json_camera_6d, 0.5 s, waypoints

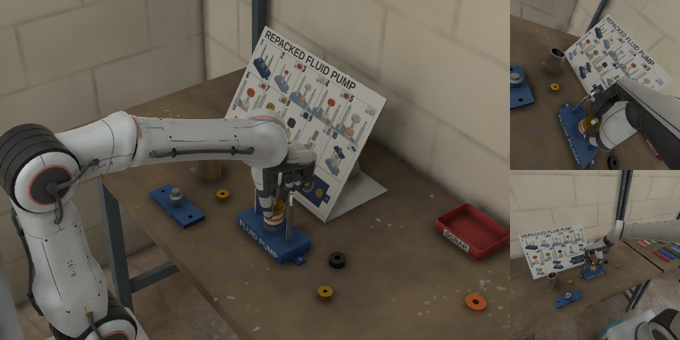R 39 63 1580, 1 78 63, 34 -59 73, 33, tips 21 35 177, 34 89 178, 9 90 178, -14 57 94, -30 55 85. Base. Camera 1104, 0 -80 -60
{"arm": {"position": [0.039, 0.063, 1.580], "rotation": [-0.941, -0.207, 0.269, 0.339, -0.590, 0.733], "gripper": 0.033, "thumb": [0.021, 0.035, 0.177], "index": [0.034, 0.089, 0.178], "middle": [0.009, 0.090, 0.178], "ring": [-0.014, 0.057, 0.094], "little": [-0.030, 0.055, 0.085]}, "base": [0.000, 0.000, 0.000]}

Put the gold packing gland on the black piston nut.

{"arm": {"position": [0.039, 0.054, 1.574], "rotation": [-0.941, -0.207, 0.269, 0.339, -0.589, 0.733], "gripper": 0.015, "thumb": [0.021, 0.048, 0.174], "index": [0.033, 0.080, 0.177], "middle": [0.008, 0.086, 0.176], "ring": [-0.014, 0.057, 0.088], "little": [-0.029, 0.056, 0.080]}, "base": [0.000, 0.000, 0.000]}
